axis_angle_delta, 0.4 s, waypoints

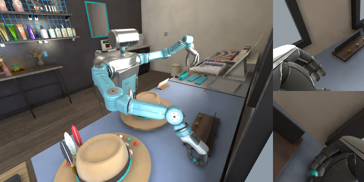R 745 -340 815, 0 0 -100, 98 -18 0, 10, tips 15 33 124, 24 58 125, 6 58 125. L 561 262 1062, -14 -40 -91, -94 34 -1, 25, tips 15 -27 124, 24 -66 126, 6 -67 125. Base. Camera 751 -749 1320, -52 74 -44, 83 55 -6

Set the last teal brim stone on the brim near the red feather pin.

right position: -1.1 -0.1 2.5; rotation: 0.45 0.39 0.80 0.3; gripper: 0.0; thumb: 0.2 1.2 -0.4; index: -0.1 -0.6 -0.2; middle: 0.0 -0.7 -0.3
left position: 0.0 0.0 -0.1; gripper: 2.5; thumb: 0.0 0.0 0.0; index: 0.1 0.0 0.0; middle: 0.0 0.0 0.0
base: 0.0 0.0 0.0
